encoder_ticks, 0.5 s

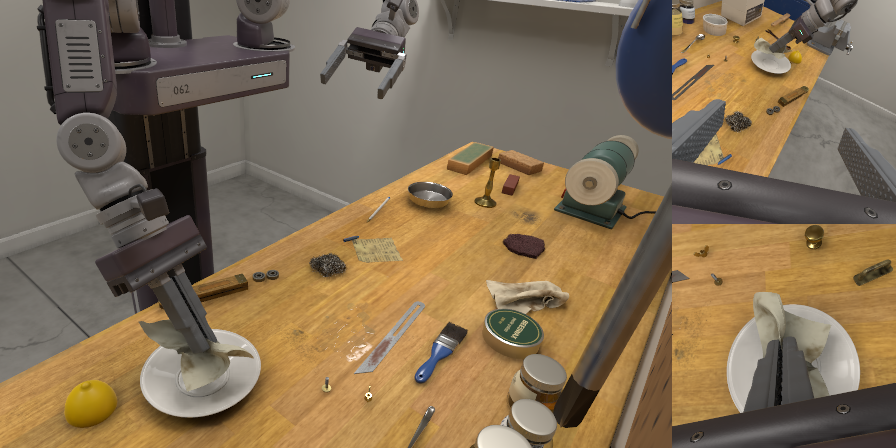R joints 32 64 88 90 21 56, 560 -388 972, 55 8 -83, 14 -99 0, 2. L joints 32 35 124 64 72 26, 382 123 1180, 21 -87 -44, -96 -27 8, 110. Torso joints 835. Camera 949 -641 1395, -53 69 -49, 77 63 6
2412,2777,3054,3067,2289,2682,2,2410,2444,3461,2775,2868,2347,110,835

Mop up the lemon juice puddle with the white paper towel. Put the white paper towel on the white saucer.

2413,2859,3017,3193,2293,2549,32,2410,2445,3461,2775,2869,2346,110,835
